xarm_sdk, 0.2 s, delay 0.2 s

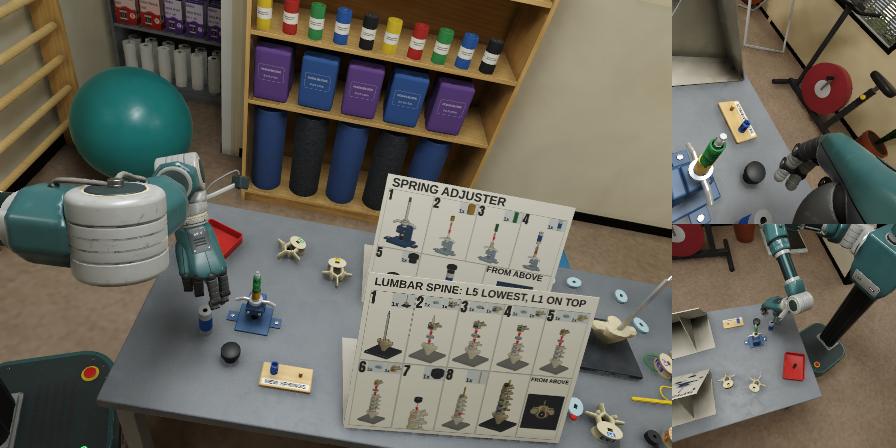R 464 -144 134, 2 -1 -100, 21 -98 1, 39, tips 15 20 124, 24 74 125, 6 74 125, -10 41 64, -22 39 58. Base. Camera 427 -709 846, 31 67 -67, 95 -27 16
arm.set_servo_cartesian([464.5, -144.5, 133.6, 179.2, -0.9, 12.3])
arm.set_gripper_position(346)
arm.move_thumb(15.3, 19.7, 124.1)
arm.move_index(23.6, 74.0, 125.4)
arm.move_middle(6.0, 73.6, 125.1)
arm.move_ring(-10.0, 41.2, 64.2)
arm.move_little(-21.6, 39.1, 58.0)
base.move(0.0, 0.0, 0.0)

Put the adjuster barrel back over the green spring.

arm.set_servo_cartesian([451.0, -146.1, 108.4, 180.3, 0.0, 12.1])
arm.set_gripper_position(345)
arm.move_thumb(14.9, 19.3, 124.1)
arm.move_index(23.8, 74.2, 125.1)
arm.move_middle(6.0, 73.7, 125.1)
arm.move_ring(-10.0, 40.1, 65.8)
arm.move_little(-21.4, 39.2, 58.7)
base.move(0.0, 0.1, 0.0)
